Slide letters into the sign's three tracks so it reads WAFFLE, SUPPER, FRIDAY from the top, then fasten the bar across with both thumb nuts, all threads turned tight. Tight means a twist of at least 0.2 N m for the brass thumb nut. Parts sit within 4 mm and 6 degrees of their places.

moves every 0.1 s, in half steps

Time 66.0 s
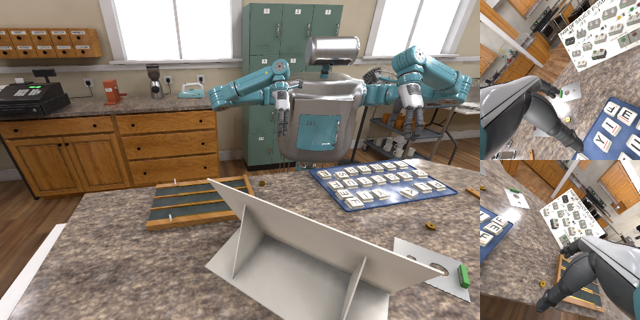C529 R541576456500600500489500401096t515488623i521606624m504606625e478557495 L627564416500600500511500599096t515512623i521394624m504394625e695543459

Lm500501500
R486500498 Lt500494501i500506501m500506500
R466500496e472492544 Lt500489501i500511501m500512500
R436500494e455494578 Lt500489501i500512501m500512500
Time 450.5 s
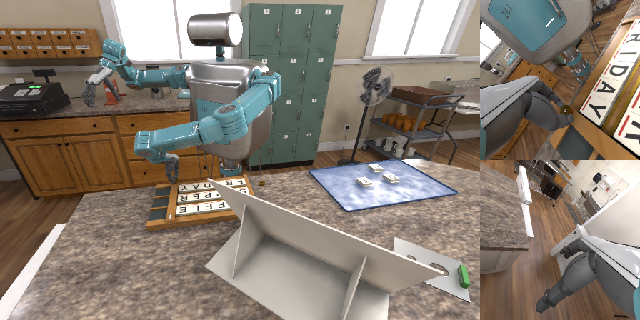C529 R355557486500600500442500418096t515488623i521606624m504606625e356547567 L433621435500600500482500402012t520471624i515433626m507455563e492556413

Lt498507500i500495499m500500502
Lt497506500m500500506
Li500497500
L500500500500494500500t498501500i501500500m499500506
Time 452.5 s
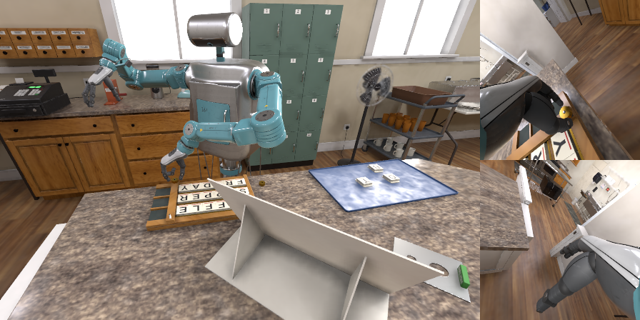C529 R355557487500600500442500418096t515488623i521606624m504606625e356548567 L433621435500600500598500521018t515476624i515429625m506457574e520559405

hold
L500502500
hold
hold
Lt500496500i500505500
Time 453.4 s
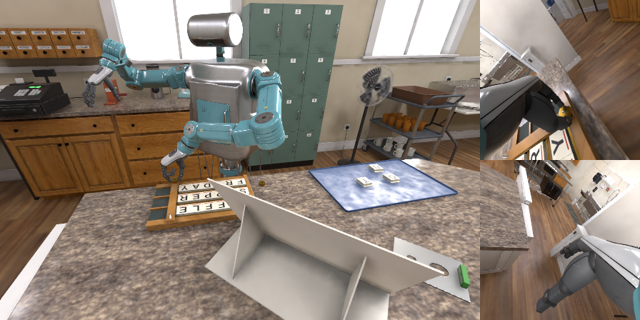C529 R355557486500600500442500418096t515488623i521606624m504606625e356548567 L433622435500600500597500524012t515472624i515435626m506457574e520560405

Li500504499
Lt502484495i503516494m500500498
Lt503472489i505527488m500500497
Lt504467486i506531485m500500497
Li506531485m500500497
Lm500500497
Lm500500497
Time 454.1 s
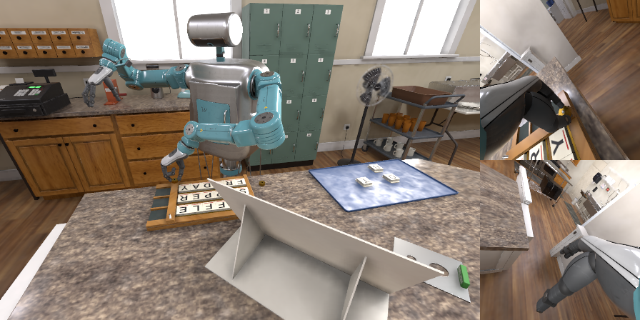C529 R355557486500600500442500418096t515488623i521606624m504606625e356548567 L433622435500600500597500524008t514470624i515437625m506457570e520560405

Lm500500497
L500500500500506500500
L500500500500522500500t505468486m500500497
L500500500500534500500
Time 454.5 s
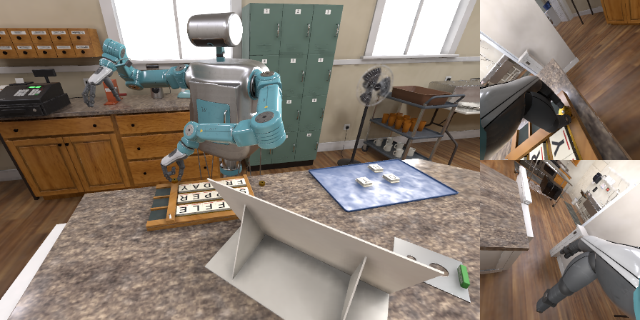C529 R355557486500600500442500418096t515488623i521606624m504606625e356548567 L433622435500600500598500520008t515470624i515437625m506457567e520559405

L500500500500540500500m500500497
L500498500500532500500
L500498502500516500500
Lt499469486m500499499
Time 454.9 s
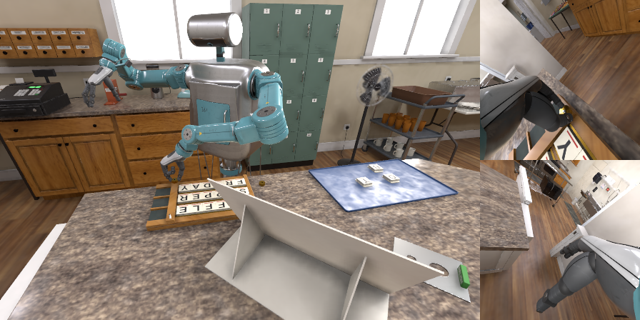C529 R355557486500600500442500418096t515488623i521606624m504606625e356548567 L433622435500600500600500496007t520469624i515437625m506456564e521555404

hold
hold
L500500502502510500500
L500500502502522500500t497469487i506532485
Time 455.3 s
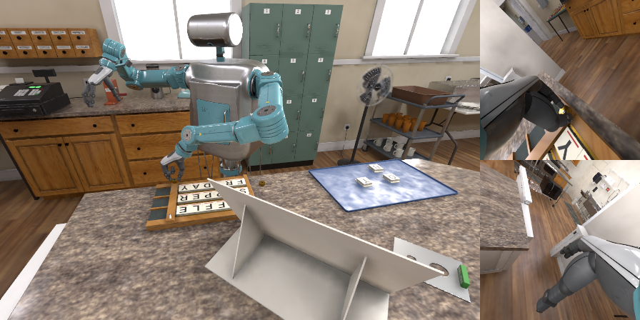C529 R355557486500600500442500418096t515488623i521606624m504606625e356548567 L433622435500600500600500491008t520469624i515437625m506456563e521554404

L500498502500526500500
L500498500500522500500
L500500500500514500500
hold
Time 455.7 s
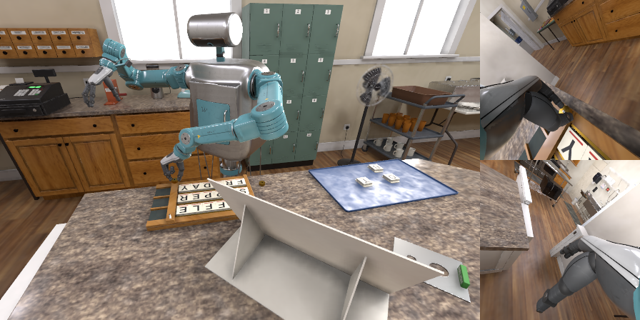C529 R355557486500600500442500418096t515488623i521606624m504606625e356548567 L433622435499600500598501478008t521469624i515437625m506456563e521551404

hold
Lt494470486i506533484
hold
hold
L502500502
Lt493470487
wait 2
L500500502500514498500
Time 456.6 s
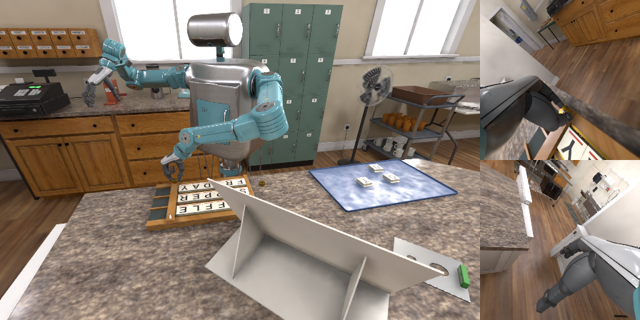C529 R355557486500600500442500418096t515488623i521606624m504606625e356548567 L433622435499600500598501478008t520469624i515437625m506456563e521551404

L500500500500524498500t492470487
L500500500500518500500e492482499
hold
hold
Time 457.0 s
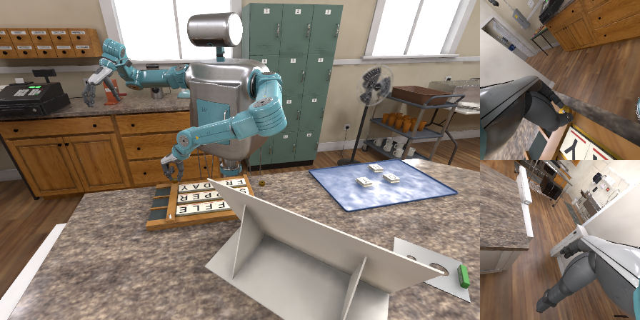C529 R355557486500600500442500418096t515488623i521606624m504606625e356548567 L433622435500600500595500468008t520469624i515437625m506456563e519549403

Lt497478491i505526489
L502498500t497492498i502509498
L502496500t500501500i500499500
Lt499501500i500499500
L500494502t499502500i500499500
L500494500t499502500i500499500
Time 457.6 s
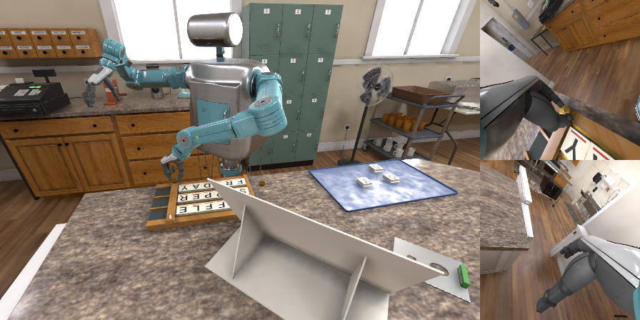C529 R355557486500600500442500418096t515488623i521606624m504606625e356548567 L433621435500600500595500468011t521471624i515434626m506456563e519548403

L500492500t499507500i501496500m500500502
L500492500t497506500i500495499m500502504
L500494500t496504501i500497500m500500506
Lm500500506
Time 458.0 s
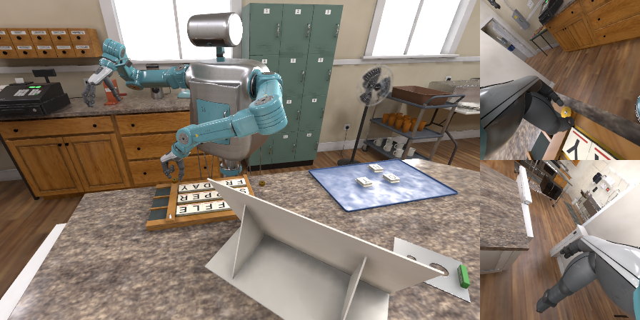C529 R355557486500600500442500418096t515488623i521606624m504606625e356548567 L433620435500600500595500467019t518477624i515429625m506457567e519547403

Lt498500500m500500506
Lm500500502
Lt499500500m500500502
Lm500500502
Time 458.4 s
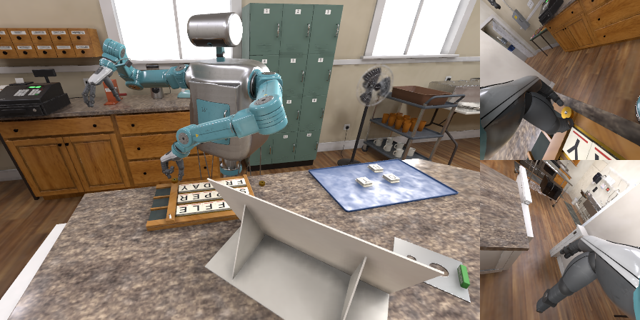C529 R355557486500600500442500418096t515488623i521606624m504606625e356548567 L433620435500600500595500467019t516477624i515429626m507457572e519547403

Le506516501
Le515546505
L500500500e521568509
Le520576513
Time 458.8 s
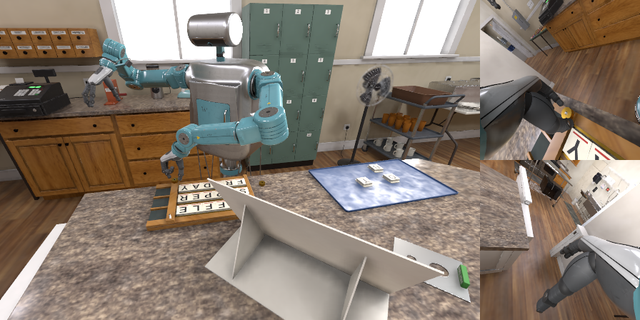C529 R355557486500600500442500418096t515488623i521606624m504606625e357547567 L433620435500600500594500467019t515477625i515429626m507457574e522556404

Le517576519
Le512576524
Le508574528
Le503574533
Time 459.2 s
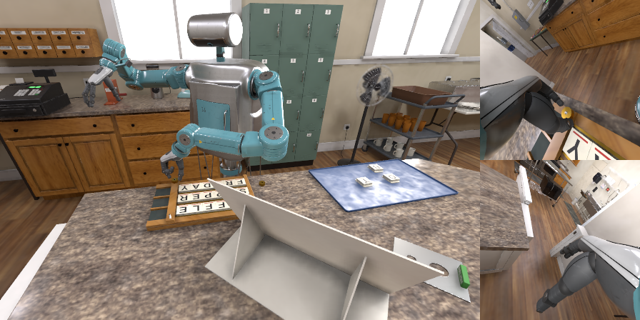C529 R355557487500600500442500418096t515488623i521606624m504606625e356548567 L433620435500600500594500467019t515477625i515429626m507457574e525572409

Le500572538
Le495570544
Le490570549
L498500500e483568552
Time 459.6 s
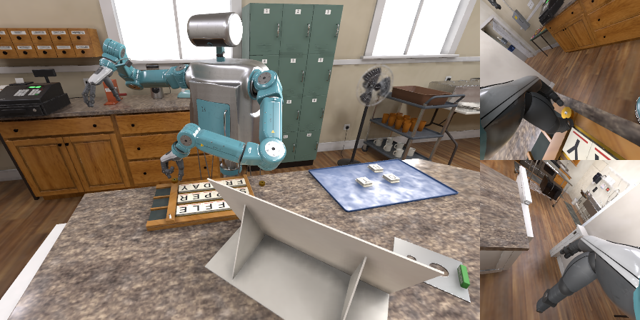C529 R355557486500600500442500418096t515488623i521606624m504606625e357547567 L433620435500600500594500467019t515477625i515429626m507457574e525587418

Le478564557
Le474560563
Le469556568
Le464552573
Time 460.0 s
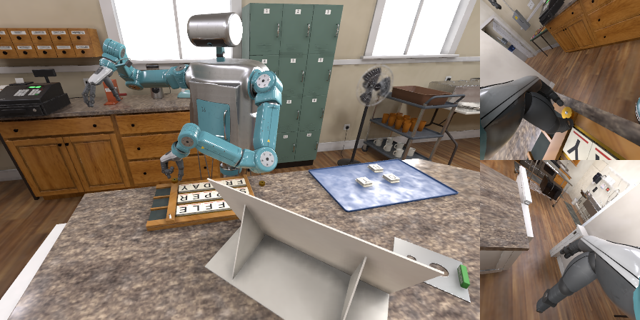C529 R355557486500600500442500418096t515488623i521606624m504606625e356548567 L433620435500600501595500467019t515477625i515429626m507457574e519600432

Le457544574
Le453536575
Le457524564
hold
